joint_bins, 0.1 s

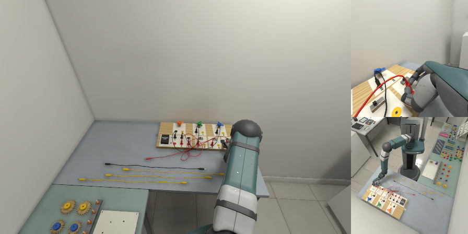R joints 44 70 92 -45 65, 580 -449 42, 81 -2 -59, 0 -100 3, 1, tips 19 35 107, 19 57 107, 6 45 63. Torso joints 710. Base. Camera 19 142 873, 72 -29 -63, -37 -93 0

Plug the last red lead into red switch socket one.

128 124 127 143 113 0 128 129 128 128 127 128 128 128 128 128 128 128 128
